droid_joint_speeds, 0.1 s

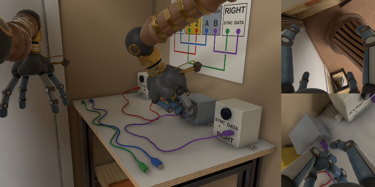R joints 32 75 -128 111 24 -77 -60, 640 -124 854, 56 -15 -82, -79 22 -58, 0, tips 0 19 150, 20 0 179, 0 -24 109, -19 0 179. L joints 89 -45 -45 137 -29 -109 36, 313 247 861, -7 -15 -99, 11 -98 14, 195, tips 0 110 179, 110 0 179, 0 -110 179, -110 0 179. Torso joints 463. Base. Camera 1 -575 1127, 68 69 -26, 71 -70 0

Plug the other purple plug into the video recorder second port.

[0.00, 0.00, 0.00, 0.00, 0.00, 0.00, 0.00, 1.00, 0.000, 0.000, 0.000, 0.000, 0.000, 0.000, 0.000, 0.000, 0.000, 0.000, 0.000, 0.000, 0.00, 0.00, 0.00, 0.00, 0.00, 0.00, 0.00, 0.00, 0.000, 0.000, 0.000, 0.000, 0.000, 0.000, 0.000, 0.000, 0.000, 0.000, 0.000, 0.000, 0.000, 0.000, 0.000, 0.00]
